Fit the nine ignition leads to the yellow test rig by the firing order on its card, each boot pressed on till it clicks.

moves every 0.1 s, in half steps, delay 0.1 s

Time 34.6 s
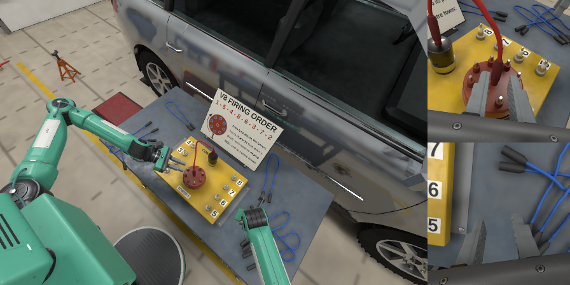C559 R548724293506598517593500463032e555651192 L478710347587546484482501402022e345670391

R527528392470548520500e490506456
R524528394472548523500
R520532398472550526500
R518534405473548527500
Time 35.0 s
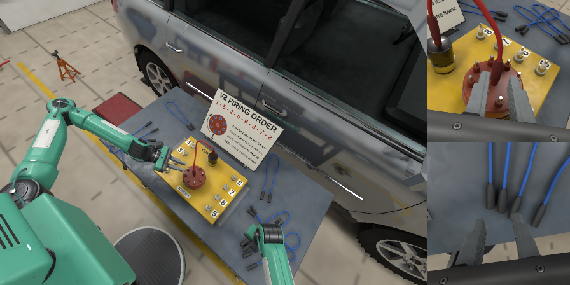C559 R554730270494600496574501433032e552653181 L478710347587546484482501402022e345670391

R514540416479546528500
R510546427482546528500
R504546445485538523500
R499542467493522514500
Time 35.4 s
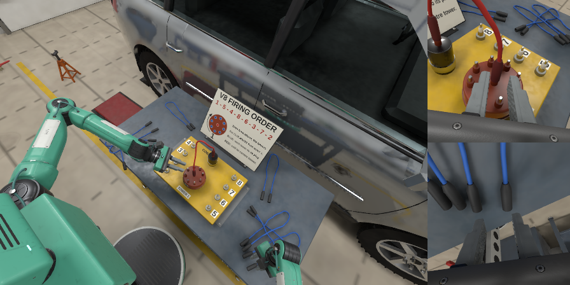C559 R557741250468593485543501410032e550657174 L478710347587546484482501402022e345670391

R496530485498508504500
R495514494
hold
hold
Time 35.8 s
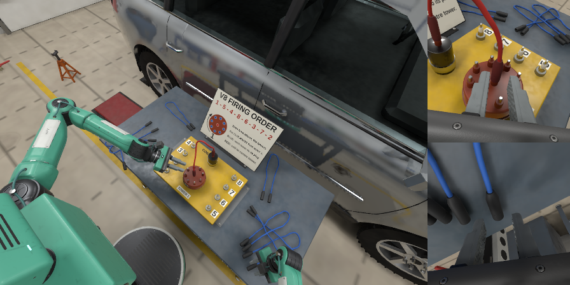C559 R557746247463592486537501407032e549659173 L478710347587546484482501402022e345670391

hold
hold
hold
R497496503 L494498499
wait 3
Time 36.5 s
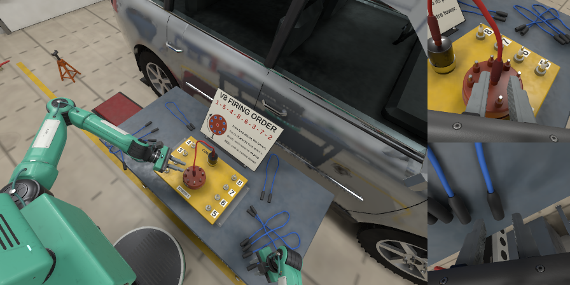C559 R557746248463592486537501407032e549659173 L477710347587546484482501402022e345670391

R497504500502496496500
R496510501504494492500
R496526501502496493500
R494538499501498494500e505502519
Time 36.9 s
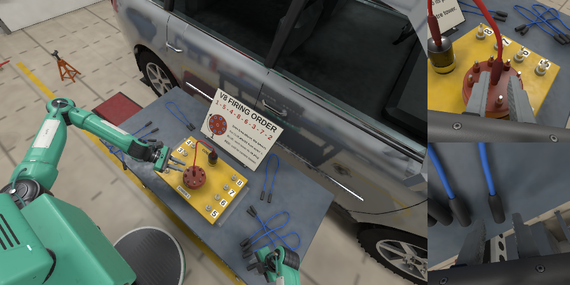C559 R557748248467593486539501408032e549660172 L478710347587546484482501402022e345670391

R497538500e507502521
R497526500e506502516
R496514498
R497502500500500500468
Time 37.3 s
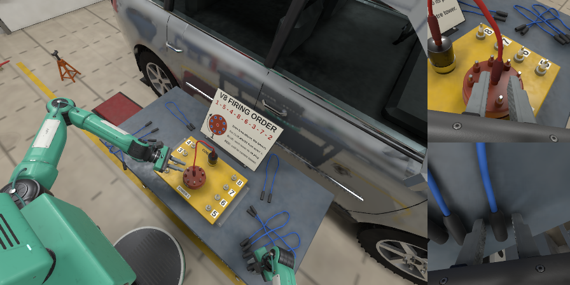C559 R556755248468594486540500408032e550660175 L478710347587546484482501402022e345670391

hold
R497502500
hold
R497500500 L497498500
R497490500 L481492502500502503500
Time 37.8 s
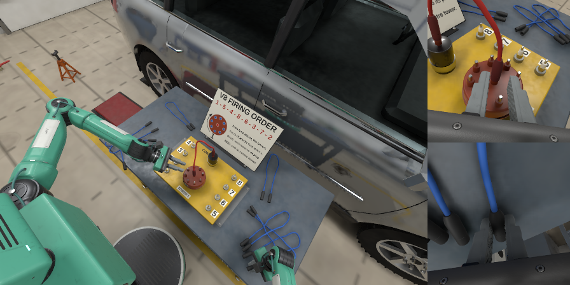C559 R556755248468594486540500408015e550660175 L477710347587546484482501402022e345670391

R498474501502500499500 L461484503498504504500
R503446503505500493500 L450482492494508505500
R509422508507500486500e492494484 L448486475488512505500e471438493
R521404516509500477500e486484473 L462490457484518503500
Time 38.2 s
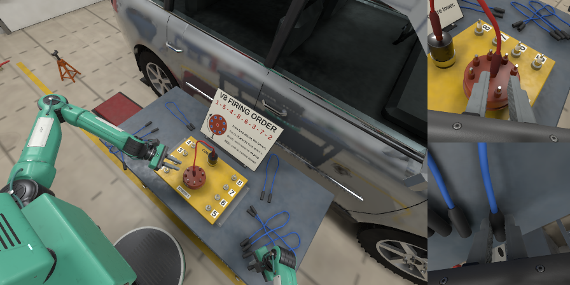C559 R557750248470595487540500408015e549659173 L471708347585548481479499402022e339663390

R534394526511500470500e489480480 L477492441480520501524
R545390536513500466500 L496494436477520498500
R554388543515500462500 L506494435478518495500
R562386550515500462500 L513494437480516491500
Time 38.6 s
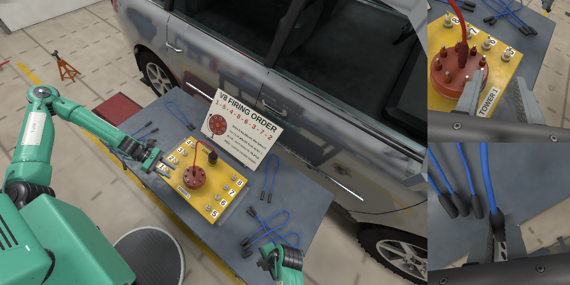C559 R564728254490599495540500408015e547656167 L466706336581545463466485407047e341650390

R567386553515500462500 L516492438481514490500
R567384556515500462500e510470528 L521492441480510488500
R567384556517500460500e510466531 L527492444481508487500
R566382557517498460500e510466531 L529492447484504487500e526602510
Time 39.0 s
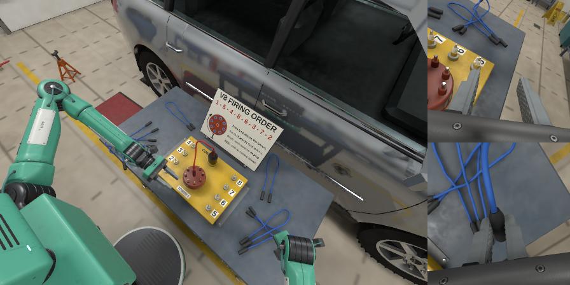C559 R578705265517598506540498408015e548651170 L470705324580533449456474414046e352648392

R566382555517498460500e510466534 L533492449486500486500e535592508
R559380550515500459500 L536496452487498487500e565528503
R555378545515500459500 L540494454490496488500e588484503
R548382536517494460500 L541496456494492489500
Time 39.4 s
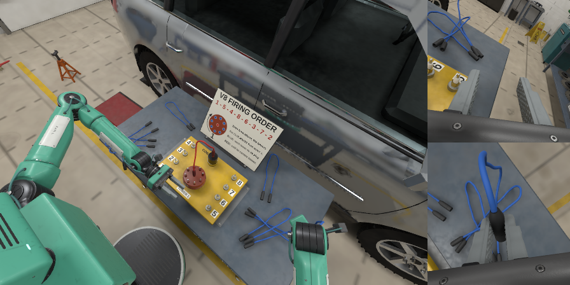C559 R593680276544588517540497408015e549644176 L477704313581519445452469418046e361661393

R535380530516486463500 L541500458495490491500
R521378522517472468500 L541502461496490493500
R508380516515460474500 L541504461498488494500
R498382510512450483500 L541504461501486494500e595486476
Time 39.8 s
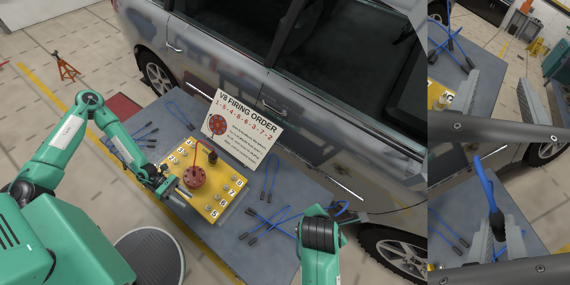C559 R601655284562571532549496413015e549641177 L487704304585511449454469417046e380658391

R488384507507442489500 L542504463503486497500e592484470
R477390501505438493500e492486491 L542506463504486499500e590482467
R466400497505438496500 L539504463507486499500
R455418490505438496500 L538500461510486502500
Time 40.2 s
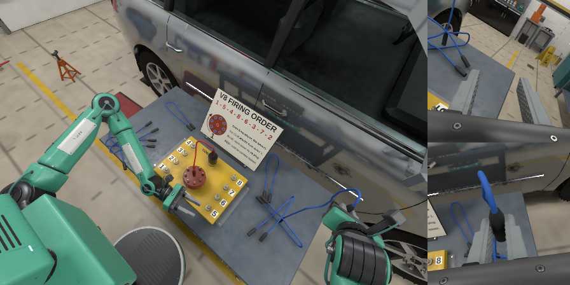C559 R600632285549564559579496439015e547640173 L497705296590510458462471412046e400654385

R449446482505438496500 L537504459511486504500
R448472478506438498500 L538500461514486504500e585460443
R445492478504438499500 L538496461516484507500e581450438
R441502476504438499500 L536488462519484510500e573438432
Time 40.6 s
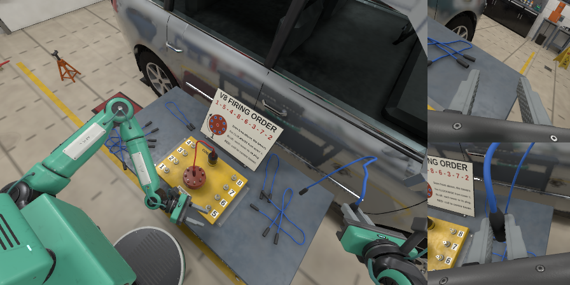C559 R590619282519561577598495480015e546640171 L505706288594515468472478407046e418648375

R440504474503438500500 L534482466519486510500e565430425
R441504473502436499500 L532472473522486511500e553418423
R441506473502438499500 L529464481522486511500
R443506472503446500500 L521464491518488509500
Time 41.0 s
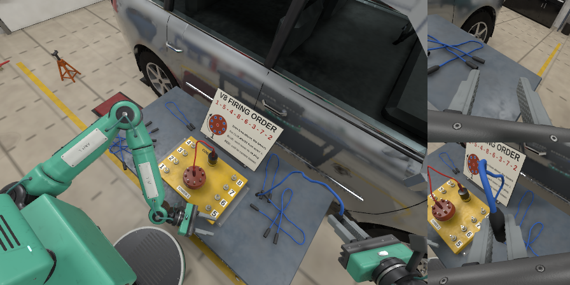C559 R579620277483559579597495525015e546642170 L514703281595525482483491402046e432633359

R446506472501458502500 L514470499512492505500
R453506474500472500500 L506480501507496502500
R461504481499484498500
R473502486500492500500
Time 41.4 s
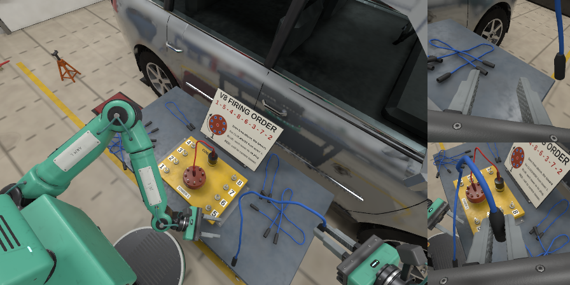C559 R569622271459558570584495554015e547644170 L518697280595531490490500401046e434622351

R482500491
R491500495
hold
hold
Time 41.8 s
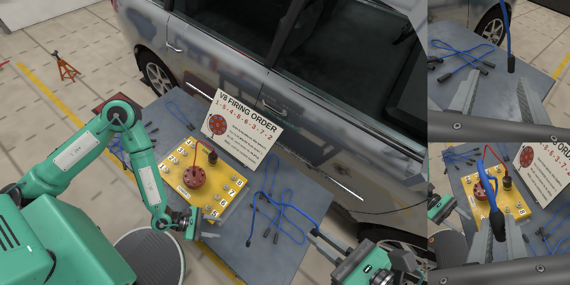C559 R565623269456558569582495557015e546645168 L518697280595531490490500401046e434622350

hold
hold
R494496499
hold
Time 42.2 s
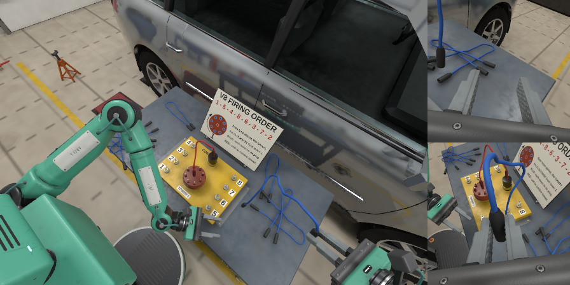C559 R565623269456558569582495557015e546645168 L518697280595531490490500401046e434622350

R494496499
hold
hold
hold
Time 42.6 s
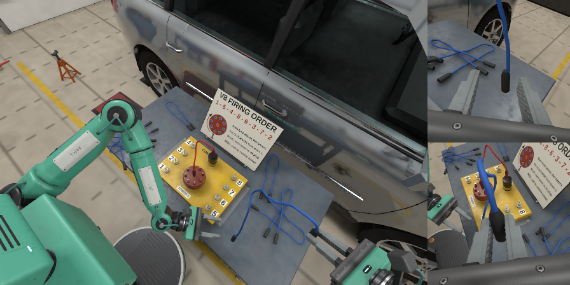C559 R565623269456558569582495557015e546645168 L518697280595531490490500401046e434622350

hold
hold
hold
hold
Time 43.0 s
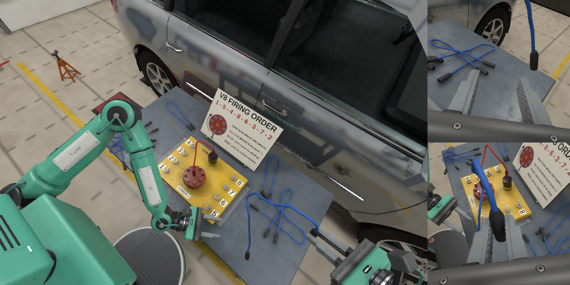C559 R565623269456558569582495557015e546645168 L518697280595531490490500401046e434622350

hold
hold
hold
hold
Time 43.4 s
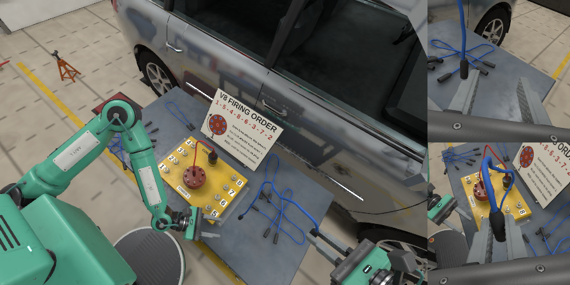C559 R565623269456558569582495557015e546645168 L518697280595531490490500401046e434622350

hold
hold
hold
hold
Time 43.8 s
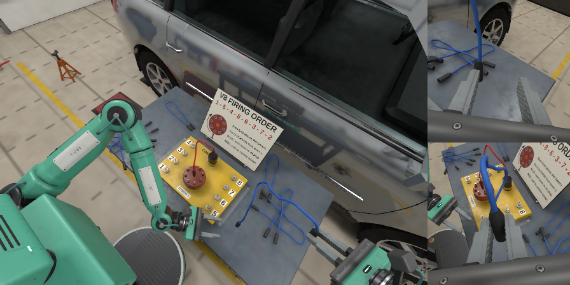C559 R565623269456558569582495557015e546645168 L518697280595531490490500401046e434622350

hold
hold
hold
hold
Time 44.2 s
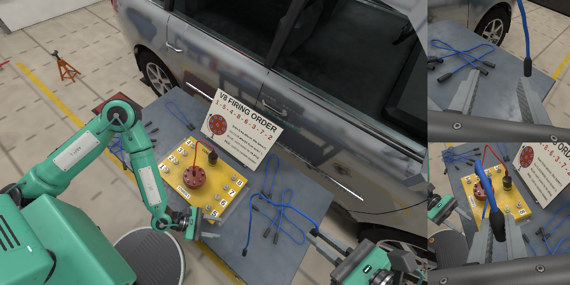C559 R565623269456558569582495557015e546645168 L518697280595531490490500401046e434622350

hold
hold
hold
hold
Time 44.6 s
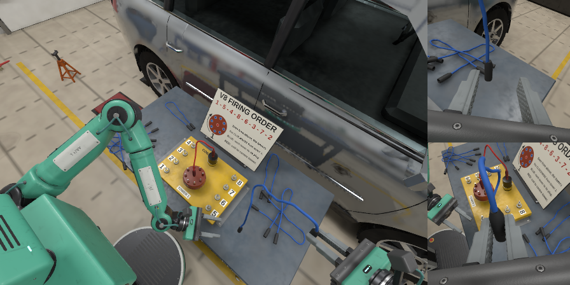C559 R565623269456558569582495557015e546645168 L518697280595531490490500401046e434622350

hold
hold
hold
hold
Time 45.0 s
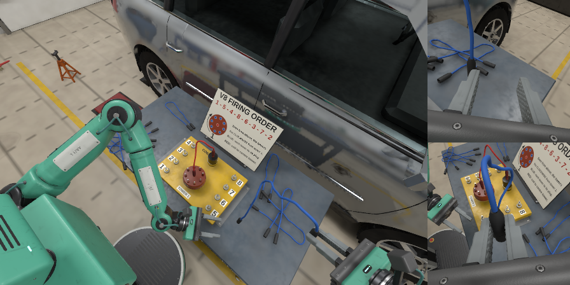C559 R565623269456558569582495557015e546645168 L518697280595531490490500401046e434622350

hold
hold
hold
hold
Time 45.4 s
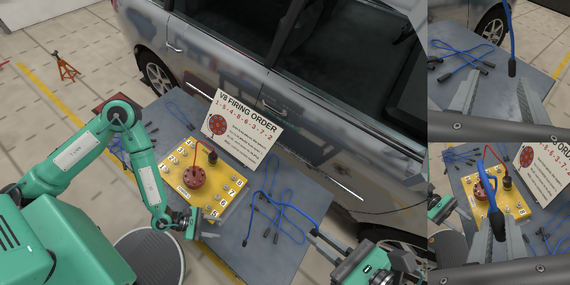C559 R565623269456558569582495557015e546645168 L518697280595531490490500401046e434622350

hold
hold
hold
hold
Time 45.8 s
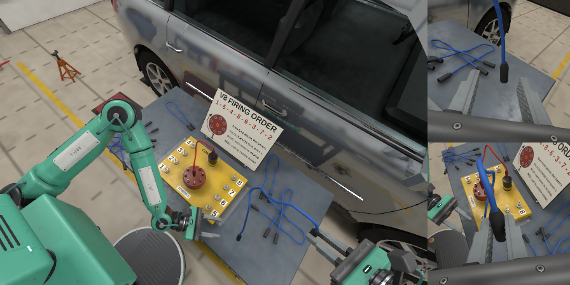C559 R565623269456558569582495557015e546645168 L518697280595531490490500401046e434622350

hold
hold
hold
hold
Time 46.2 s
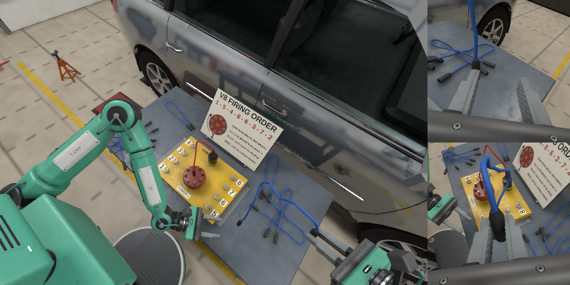C559 R565623269456558569582495557015e546645168 L518697280595531490490500401046e434622350

hold
hold
hold
hold
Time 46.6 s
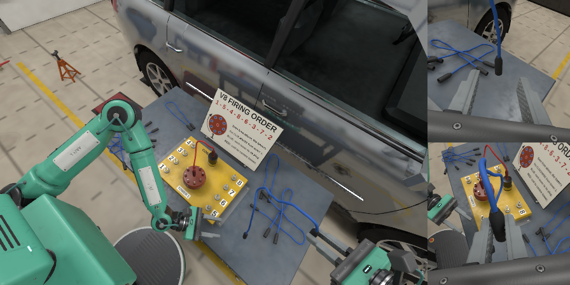C559 R565623269456558569582495557015e546645168 L518697280595531490490500401046e434622350

hold
hold
hold
hold
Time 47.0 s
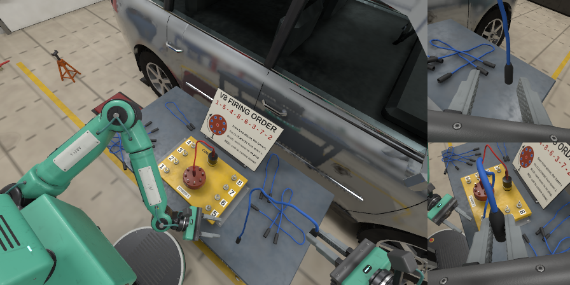C559 R565623269456558569582495557015e546645168 L518697280595531490490500401046e434622350

hold
hold
hold
hold
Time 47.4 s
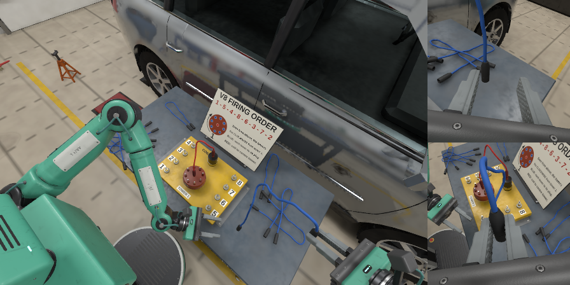C559 R565623269456558569582495557015e546645168 L518697280595531490490500401046e434622350

hold
hold
hold
hold
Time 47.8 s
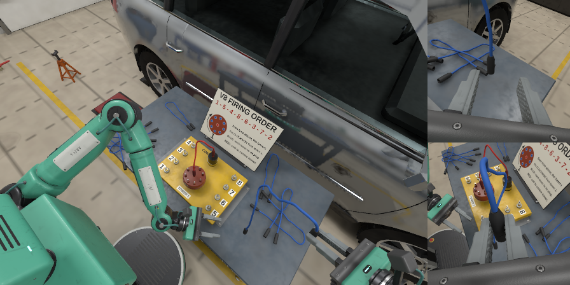C559 R565623269456558569582495557015e546645168 L518697280595531490490500401046e434622350

hold
hold
hold
hold
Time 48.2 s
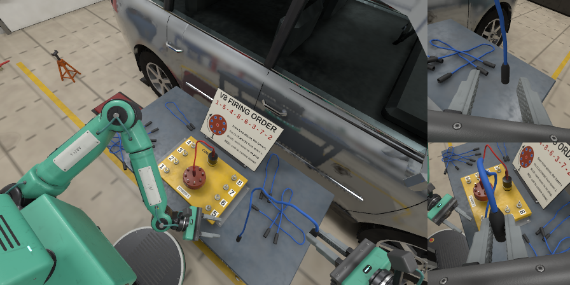C559 R565623269456558569582495557015e546645168 L518697280595531490490500401046e434622350

hold
hold
hold
hold
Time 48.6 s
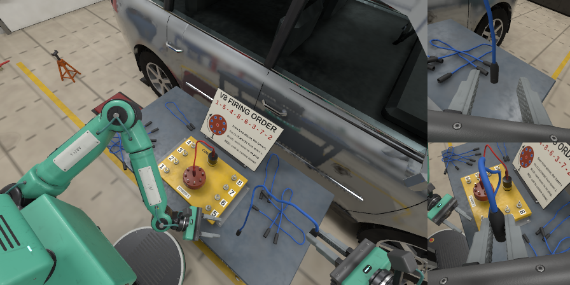C559 R565623269456558569582495557015e546645168 L518697280595531490490500401046e434622350

hold
hold
hold
hold
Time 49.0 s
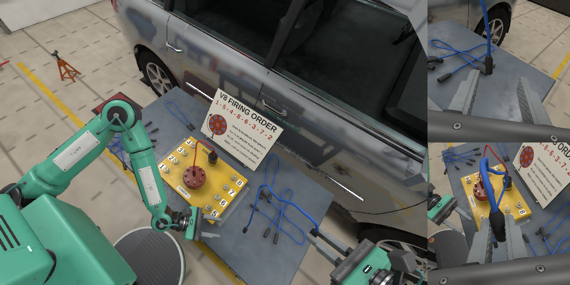C559 R565623269456558569582495557015e546645168 L518697280595531490490500401046e434622350

hold
hold
hold
hold
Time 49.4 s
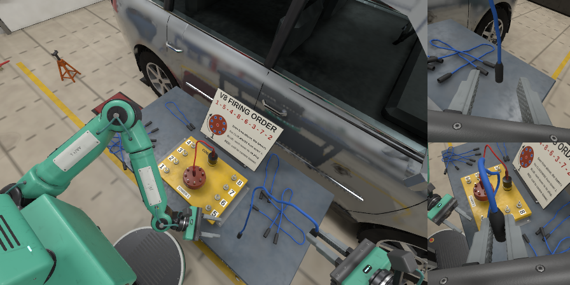C559 R565623269456558569582495557015e546645168 L518697280595531490490500401046e434622350

hold
hold
hold
hold
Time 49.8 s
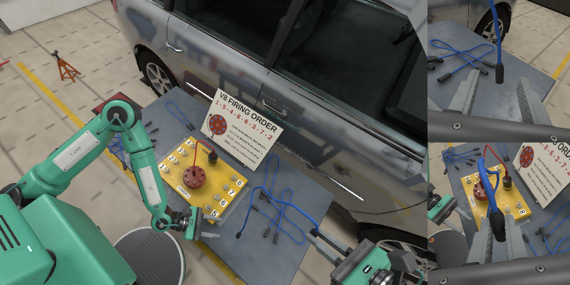C559 R565623269456558569582495557015e546645168 L518697280595531490490500401046e434622350

hold
hold
hold
hold
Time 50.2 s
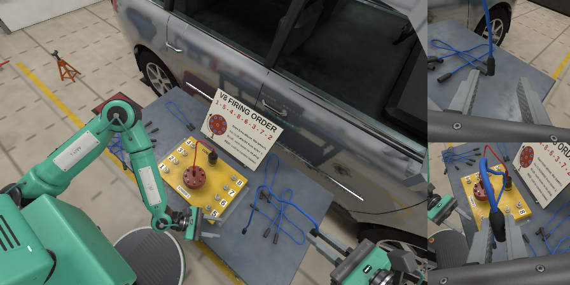C559 R565623269456558569582495557015e546645168 L518697280595531490490500401046e434622350

hold
hold
hold
hold
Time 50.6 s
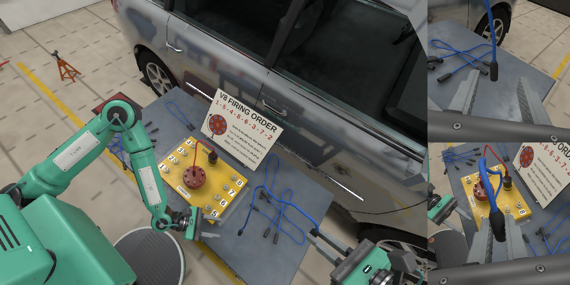C559 R565623269456558569582495557015e546645168 L518697280595531490490500401046e434622350

hold
hold
hold
hold
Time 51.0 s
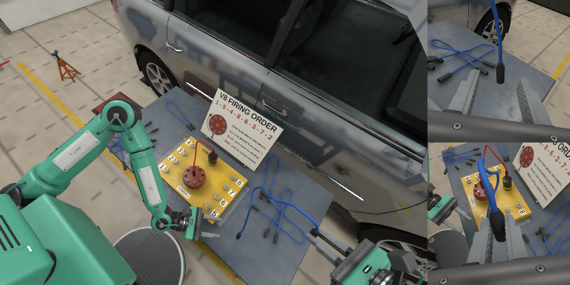C559 R565623269456558569582495557015e546645168 L518697280595531490490500401046e434622350

hold
hold
hold
hold
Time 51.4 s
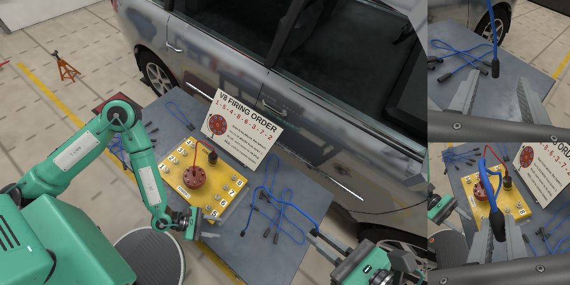C559 R565623269456558569582495557015e546645168 L518697280595531490490500401046e434622350

hold
hold
hold
hold
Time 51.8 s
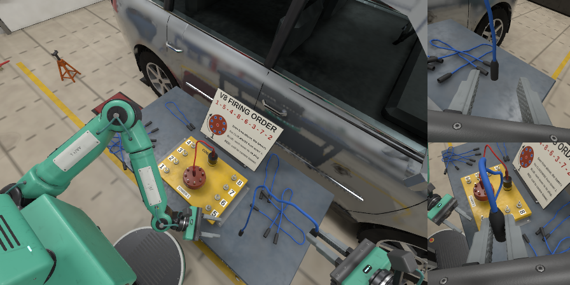C559 R565623269456558569582495557015e546645168 L518697280595531490490500401046e434622350

hold
hold
L503508500498500504500
L510518500496502511500
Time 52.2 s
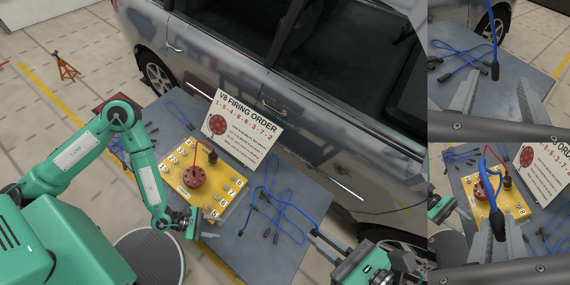C559 R565623269456558569582495557015e546645168 L518697280595531490490500401046e434622350

L521532501495506519500
L531542503496508527500
L544548503490510529500
L555550501483510527500
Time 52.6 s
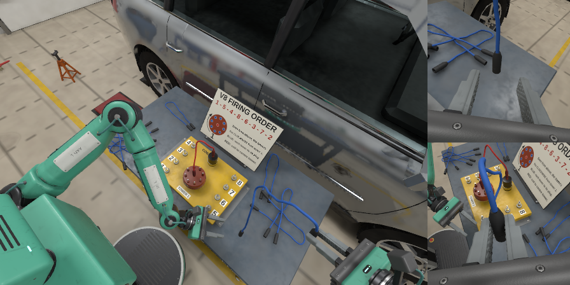C559 R565623269456558569582495556015e546645168 L521702280591540487488496401046e435622349

L559542496485508520500
L555532491492506512500
L544520487
L535514489
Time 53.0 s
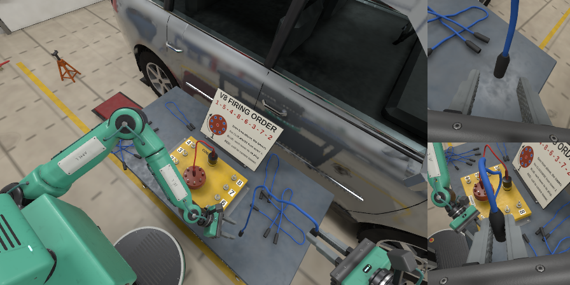C559 R565623269456558569582495556015e546645168 L534712280581554477483485403046e440626346

L526510491e520524483
L521508493e517526489
L513504497e509518495
Le505508496
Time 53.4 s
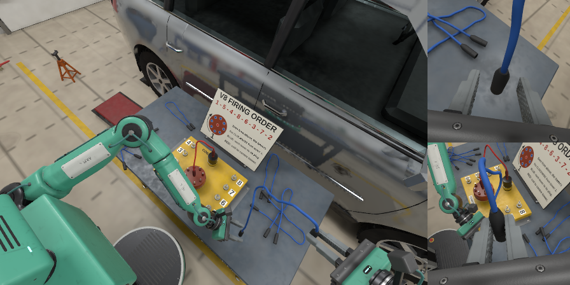C559 R565623269456558569582495556015e546645168 L542716277580554476482484403046e444631342

hold
L496498498501500502460
L496498498501500502460
L497498500500500500462
